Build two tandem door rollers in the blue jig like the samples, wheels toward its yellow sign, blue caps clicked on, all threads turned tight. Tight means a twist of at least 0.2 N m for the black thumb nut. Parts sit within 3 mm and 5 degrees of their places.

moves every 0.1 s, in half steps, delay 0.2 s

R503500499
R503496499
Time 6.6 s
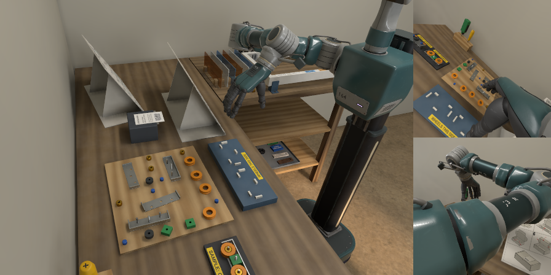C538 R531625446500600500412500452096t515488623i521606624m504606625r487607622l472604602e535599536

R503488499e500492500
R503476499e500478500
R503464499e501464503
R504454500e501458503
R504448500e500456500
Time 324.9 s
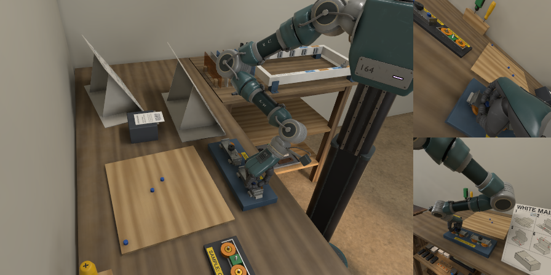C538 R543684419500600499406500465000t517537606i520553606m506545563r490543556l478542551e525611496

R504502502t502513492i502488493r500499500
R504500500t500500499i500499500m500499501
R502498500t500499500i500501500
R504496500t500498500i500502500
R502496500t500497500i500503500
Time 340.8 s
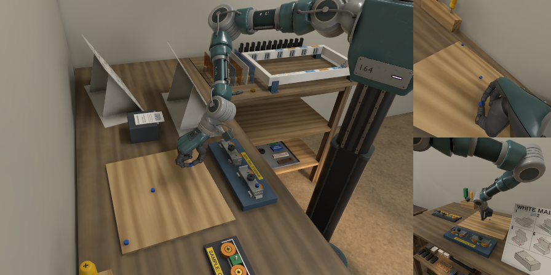C538 R498674434499600500406499465002t517534606i518557608m506544565r490541558l479540553e517580513

R638500504
R630500506e507536491
R618502505
R594512503
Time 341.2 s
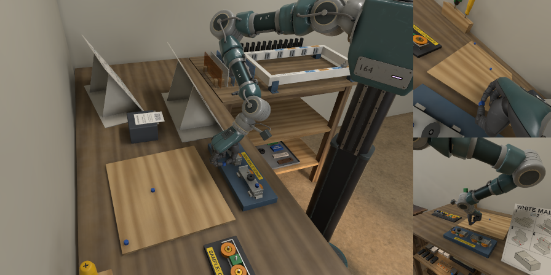C538 R522674435500600500406500465002t518534606i518557608m506545564r490542557l478541552e519586512

R572520503
R542526502
R518524502
R504516500
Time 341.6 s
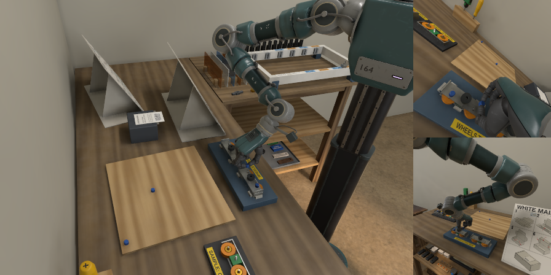C538 R537677436500600500406500465002t518534606i518557608m506545564r490542557l478541552e521596510

hold
hold
hold
R502506500
R502510500
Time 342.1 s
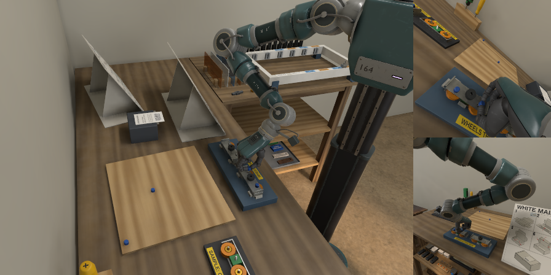C538 R538680436500600500407500465002t518534606i518557608m506545564r490542557l478541552e522597509

R502512500
R502510500
R502508500
R502508500
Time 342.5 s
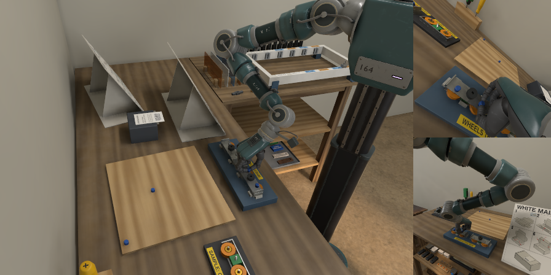C538 R538682436500600500407500464002t518534606i518557608m506545564r490542557l478541552e522598509

hold
hold
hold
Rt500502499i501497498r500501500
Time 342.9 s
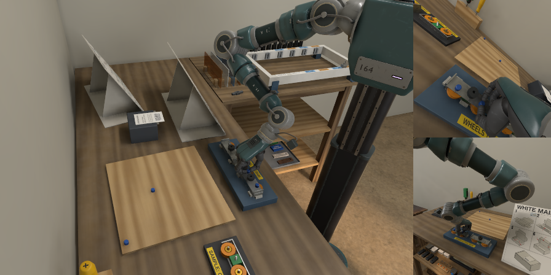C538 R538683436500600500407500464002t518534606i518557608m506545564r490542557l478541552e522599509

Rt500501500i500499500r500501500
Rt500499500i500501500r500499500
Rt500499500r500499500
Rt500498500i500502500
Rt500497501i500502500
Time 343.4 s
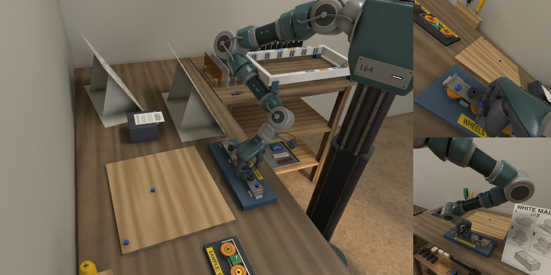C538 R538683436500600500407500464003t518533606i518559608m506545564r490542557l478541552e522599509

Rt500495500i499504499
Rt500497500i499505500m500499502r500500502l500500502
Rt500499499m500499505r500499504l501498503
Rm500499507l501498505
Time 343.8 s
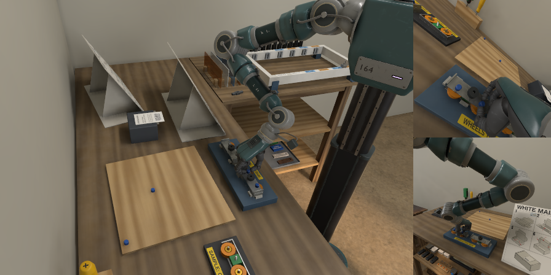C538 R538683436500600500407500464009t518529607i518562607m506545564r490541557l478541552e522599509

Rm500500506
R502498500m500500505r500500502l500500504
R502496500m500500502r500500502l500500502
Rm500500502r500500502l500500502
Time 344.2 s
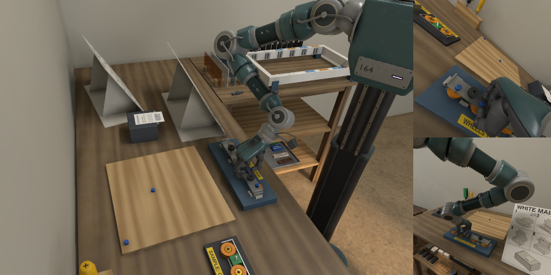C538 R538683436500600500407500464010t518529606i517565608m506544571r490540562l479539557e522599509

Rr500500502
Rr500500502
Rr500500502
Rt500502501i500497500
Rt500505501i501495500
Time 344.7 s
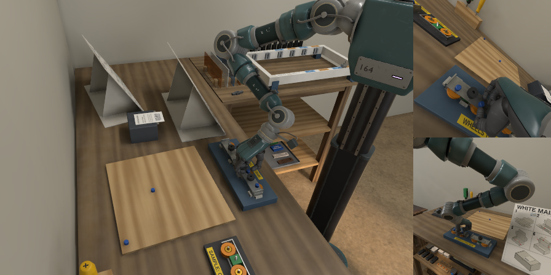C538 R538683436500600500407500464010t518529606i517565608m506543574r490540565l479539559e522598509

Ri501495500
R502500498t500503500i501494500
Rt500502500i500495500
Rt500497500i500495500
Rt501502497i501495497
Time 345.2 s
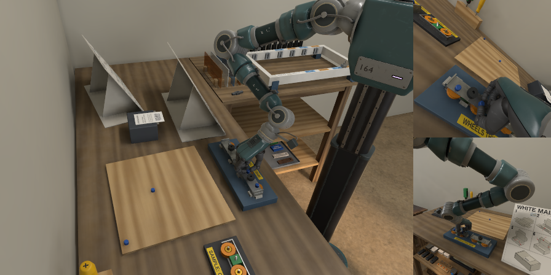C538 R538683436500600500407500464003t518533607i518559608m506543574r490540566l479539559e522599509

Rt502514491i503487490m500500498r500501498l500500498
Rt503524485i505480484m500500497r500500497l501500497
Rt503524485i505479483m500500497
Rt503525484i505476482m500500497r500500497l501501497
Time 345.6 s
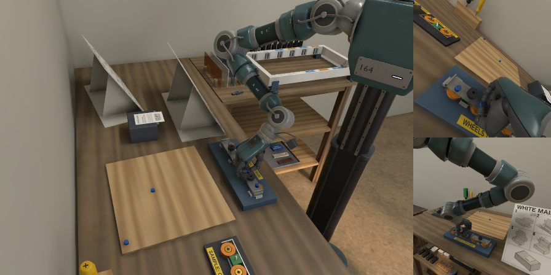C538 R537683436500600500407500465001t518534605i519557608m506543573r490541565l478539558e522598509

R504504500t503526483i506476481m500500497r500500497
R504508502t503525483m500500497l500500498
R502514504m500500497r500500497l500500498
R501518506
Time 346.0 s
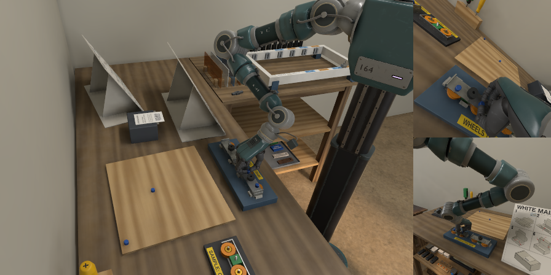C538 R538683436500600499407500464001t518535606i518557608m506544568r490540561l479540555e523599509

R501522506i506475480m500500497r500501497l500501498
R503526508
R501530508
R501532508i506475482m500501498r500501499l500501499
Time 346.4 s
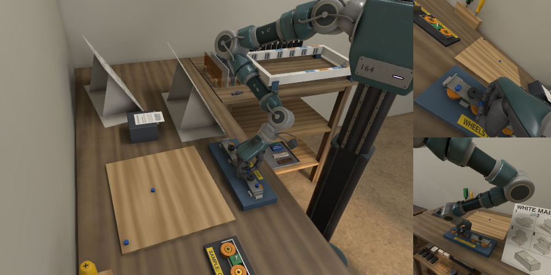C538 R538683436499600499407499464001t518535605i519558608m506544565r490541558l478541552e523598509

hold
hold
Rm500501499r499501499
hold
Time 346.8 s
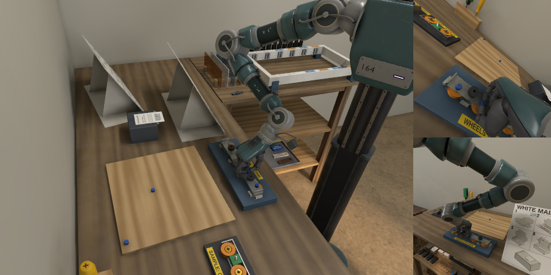C538 R538684436499600498407498464001t518535605i519559606m506545563r490542557l478542551e523599509

R501526508
R501518506
R502510504
R502506502
R504502500
R504502500
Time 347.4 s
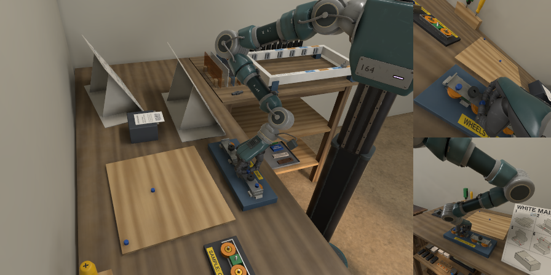C538 R537684436500600499407499464002t518535605i518558606m506545563r489542556l478542551e523599509

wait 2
Rt503521486i505478485r500501499l500500499
Rt502517489i504481488m500500499l500501499
R504500500t502513492i503485492r500501498
R504498500t501509495i502489495
R504494498t501506496i502491496
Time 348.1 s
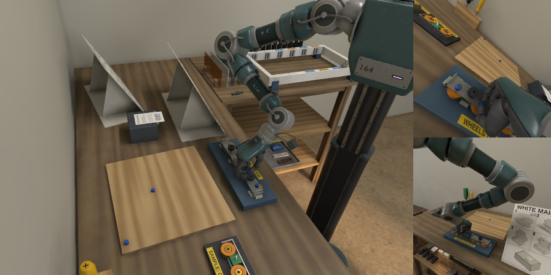C538 R537683436500600500407499464001t518535606i519558607m506545562r490543556l478542550e523599509

R504492498t500505498i501492497r500500501
Rt500504498i501493496l501499500
R502496500t500503499i500494497m500500501l501499501
Rt500503499i501495497
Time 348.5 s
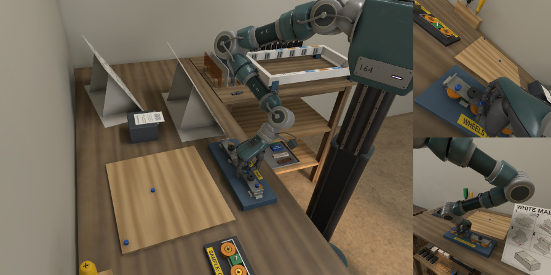C538 R538682436500600500407500465002t518535606i519557609m506545562r490543555l478543550e523599509

Rt500502499m500499502r500499501l501499501
Ri501497498
Rt500501500i500499500m500500499r500501500l500501500
Rt500499500i500501500r500501499l500501499
Rt500498500m500501499
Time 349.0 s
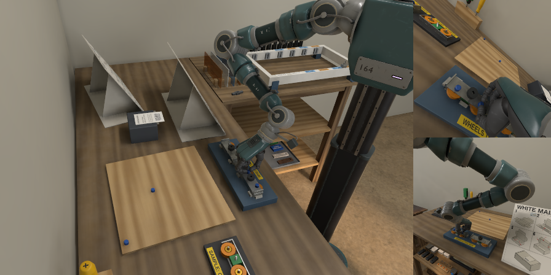C538 R538682436500600500407500465002t517534606i518557609m506545563r490543557l478542551e523598509

Rt500497500i500502500
Rt500497500i500503500
Rt500494500i499507499m500499502r500499501l500499501
Ri499507499m500498506r500499502l500498504
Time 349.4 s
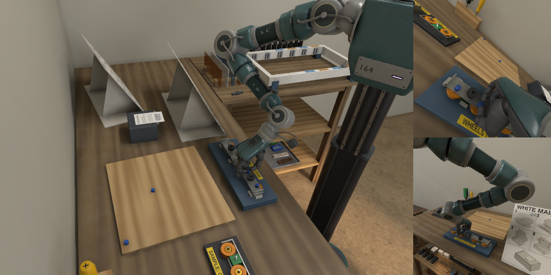C538 R538682436500600500407500464007t517531606i518560609m506545562r490543556l478542550e523598509

Rt500497500m500498507r500498506l501497504
Rm500499507r500499504l501498505
R502496500m500500506r500499507
R502482500r500499505
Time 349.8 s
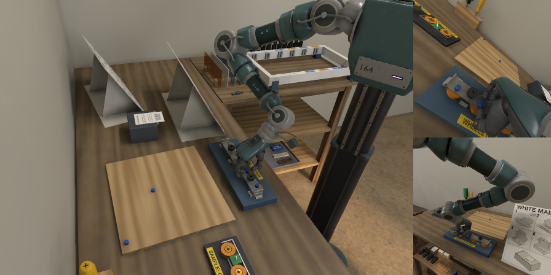C538 R538682436500600500407500464012t517527606i517566608m506543570r490541561l479539555e523598509

R498468498m500500503l500500502
R474462494
R447466487r500500501l500500502
R413478480
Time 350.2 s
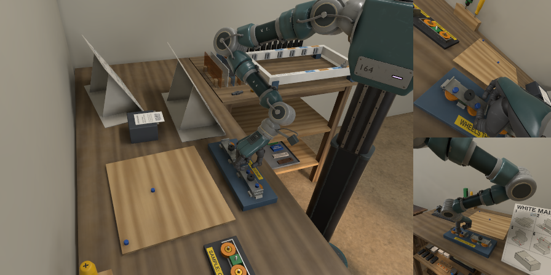C538 R536677435500600500407500465012t517527606i517567608m506543574r490540565l478539558e521595510

R390492476l501500502
R374498475e480458496
R370498472
R368498472
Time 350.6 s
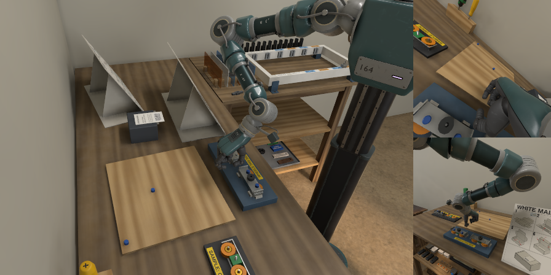C538 R514675431500600500407500464012t517527606i517567608m506543574r490540566l479539560e518587511

R370498472
R370500472
R370502474
R376510475
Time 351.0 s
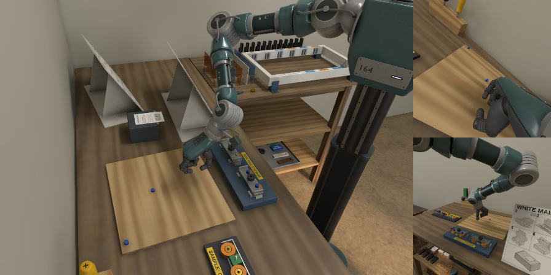C538 R483675425500600500407501464012t517527606i517567608m506543574r490540566l479539560e515585507

R390520478
R415534482e490526453
R441540487
R470540493
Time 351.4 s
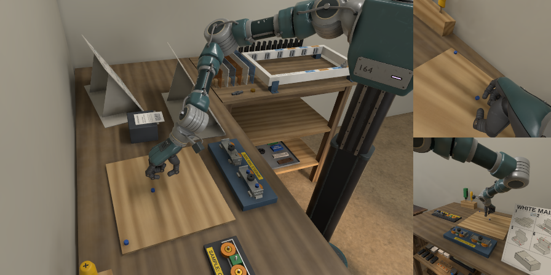C538 R463679421501600500407501465012t517527606i517567608m506543574r490540566l479539560e513590498

R490532497
R500518502
hold
hold
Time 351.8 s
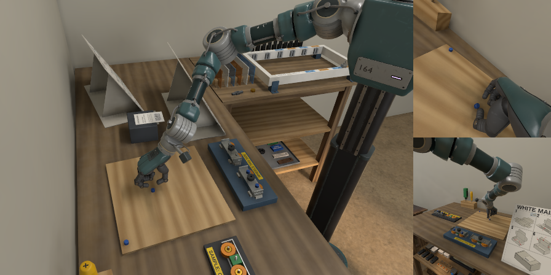C538 R459685420500600500407500464012t517527606i517567608m506543574r490540566l479539560e513594494

hold
R500510502
R498520502
R500526502
R502524500
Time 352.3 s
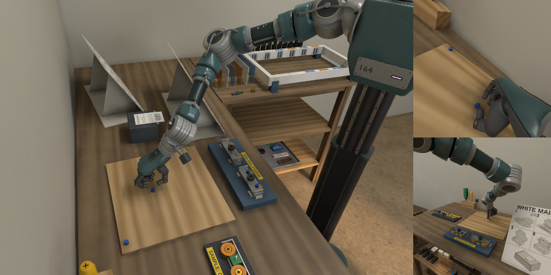C538 R458688420500600500406500465012t517527606i517567608m506543574r490540566l479539560e513595493

R502516500
R504510500
hold
hold
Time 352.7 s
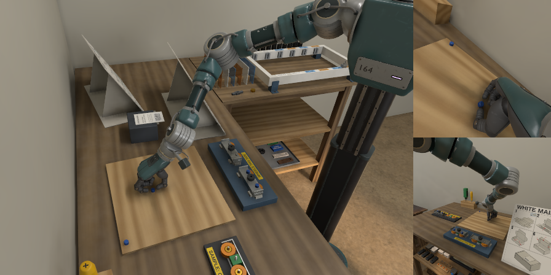C538 R458692420500600500407500464012t517527606i517567608m506543574r490540566l479539560e514597491

Ri500499500
R502500500
hold
Rt500501500i500499500
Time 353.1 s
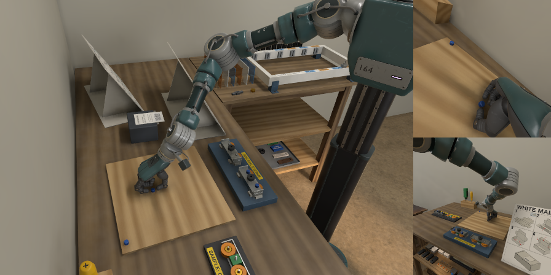C538 R458692420500600500407500464012t517527606i517566608m506543574r490540566l479539560e514598491

Rt500505500i501495500
R504500500
Ri500495500
Rt500502500i500495500
Rt500502500
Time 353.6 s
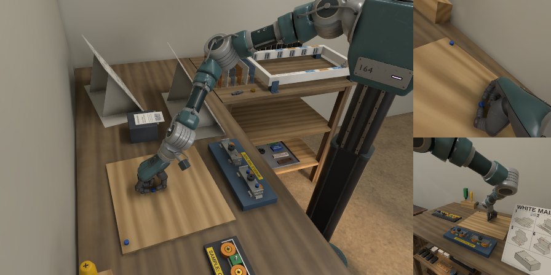C538 R458692420500600500407500464006t517531606i518561607m506543574r490540566l479539560e514598491

Rt500502500i501495500
Rt500499500i500499500
Rt500501499i500498499m500500499r500500499l500500499
Rt500502498i500498498m500500497r500500497l500500497
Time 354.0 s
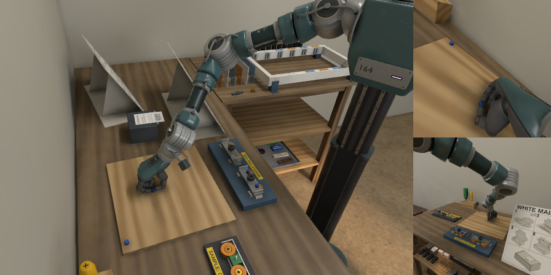C538 R458692420500600500407500464002t517533606i519558608m506543574r490540566l479539560e514598491

Rt501504498i501497498
R504492500i501497499m500500497r500500497l501500497
R504480500m500500497r500500497l501501497
R510462503i500496499m500500497r500500497
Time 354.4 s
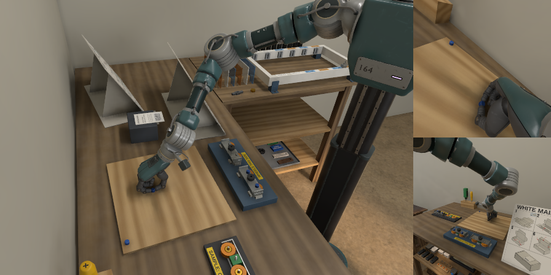C538 R458692420500600500407500464001t518534605i519558607m507543571r490540563l479539557e514597491

R521448510m500500497r500500497l500500498
R542442522m500500497r500500497l500500498
R565444534
R588452546m500501498r500501498l500501499
